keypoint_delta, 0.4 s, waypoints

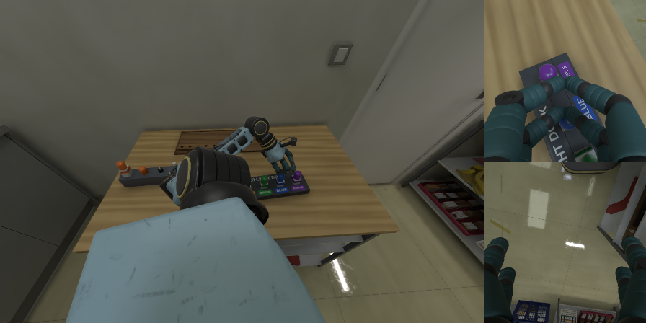R 396 344 -157, 0 100 0, -27 0 96, 112, tips 19 -66 131, 19 66 131, -19 66 131, -19 -66 131. L 182 488 411, 61 77 -18, -28 0 -96, 0, tips 19 6 130, 19 -7 130, -19 -8 130, -19 6 130. Base. Head 74 47. Camera 617, 0 74 68, 100 0 0

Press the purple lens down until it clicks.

R500500499500501501500500501 L559504509502499501502499500t500499499i500505499m500503498r500497499 B500500499 E499500
